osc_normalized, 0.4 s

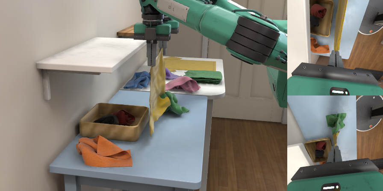R 572 94 1082, 0 2 -100, -100 1 0, 2. L 570 341 1092, 0 0 -100, -100 -1 0, 2. Base. Camera 376 1408 1328, 19 -93 -31, -98 -21 1

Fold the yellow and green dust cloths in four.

[-0.219, 0.044, -0.009, 0.000, 0.000, 0.000, 1.00, -0.212, 0.046, -0.013, 0.000, 0.000, 0.000, 0.95, 0.000, 0.000, 0.000]
